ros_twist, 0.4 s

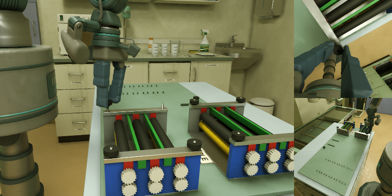R 328 -353 126, -9 -8 -99, -75 -65 12, 24. Base. Camera 296 -905 296, 24 93 -28, 97 -25 1

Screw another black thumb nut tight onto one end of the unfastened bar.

twist: {linear: {x: 0.002, y: 0.000, z: -0.026}, angular: {x: 0.00, y: 0.00, z: 0.00}}
gripper: {position: 0.000}
cmd_vel: {linear: {x: 0.000, y: 0.000}, angular: {z: 0.000}}
